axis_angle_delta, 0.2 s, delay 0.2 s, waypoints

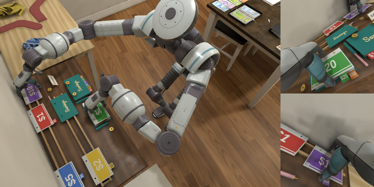R 958 -423 45, 1 0 -100, 100 -8 1, 73, tips 22 -6 153, 21 120 155, 9 54 93. L 685 -49 37, -2 -1 -100, -100 7 2, 67, tips 22 2 154, 22 -117 154, 9 -55 80. Camera 874 633 1218, -34 -43 -83, -80 60 1

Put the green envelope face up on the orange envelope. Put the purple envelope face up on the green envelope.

right position: 0.1 -0.1 -0.9; rotation: -0.13 -0.98 -0.16 0.3; gripper: 7.5; thumb: 0.0 0.0 0.0; index: 0.0 0.4 0.0; middle: 0.0 0.0 0.0
left position: 0.1 0.0 -0.6; rotation: -0.37 -0.58 0.73 0.2; gripper: 5.2; thumb: 0.0 -0.8 0.1; index: 0.1 0.8 0.1; middle: 0.0 0.0 0.0
